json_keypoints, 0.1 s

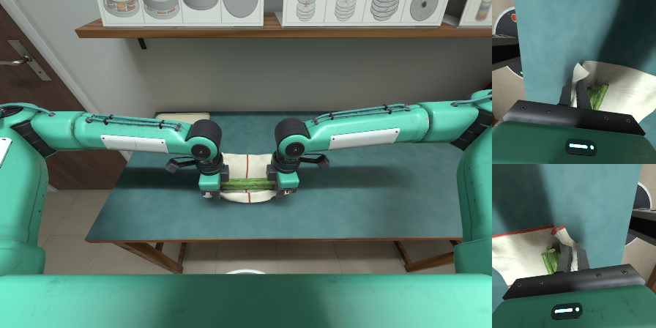R 409 -102 815, -8 0 -100, -99 -8 8, 12. L 404 90 815, -8 -1 -100, 100 1 -8, 11. Base. Head 0 50. Camera 132 0 1287, 64 0 -77, 0 -100 0
{"right": {"points": [419.1, -102.5, 934.5, 424.7, -100.9, 813.6, 393.1, -103.3, 816.2]}, "left": {"points": [414.0, 90.7, 934.2, 419.3, 89.8, 813.3, 388.8, 89.4, 815.9]}, "base": [0.0, 0.0, 0.000], "head": [-0.002, 0.874]}

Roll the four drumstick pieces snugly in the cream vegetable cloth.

{"right": {"points": [424.3, -101.6, 937.5, 425.0, -101.2, 816.8, 399.0, -103.0, 819.5]}, "left": {"points": [419.3, 90.6, 937.3, 419.6, 89.7, 816.6, 394.6, 89.4, 819.2]}, "base": [0.1, 0.1, 0.000], "head": [-0.002, 0.871]}
